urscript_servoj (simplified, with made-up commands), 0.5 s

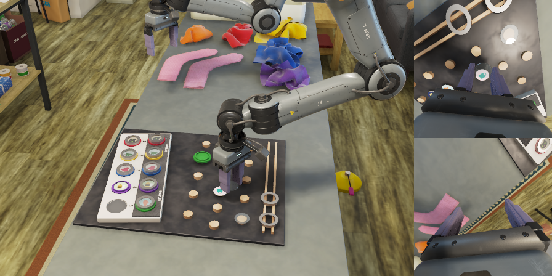R joints 15 4 -16 99 19 -114 32, 490 -188 237, 0 0 -100, 57 82 0, 94. L joints -36 -7 15 117 -19 -80 -35, 203 291 66, 0 0 -100, 60 80 0, 37. Torso joints 713. Base. Camera 120 1257 859, 13 -82 -56, -99 -15 -1
right: servoj([0.2606, 0.0678, -0.2718, 1.7277, 0.3348, -1.9840, 0.5502])
right: rq_move(0)
left: servoj([-0.6285, -0.1281, 0.2695, 2.0435, -0.3390, -1.4010, -0.6043])
left: rq_move(154)
set_torso([0.713])
set_base([0.000, 0.000, 0.0000])

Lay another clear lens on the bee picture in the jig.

left: servoj([-0.2934, -0.0623, 0.2339, 1.8412, -0.3082, -1.5462, -0.5792])
left: rq_move(161)
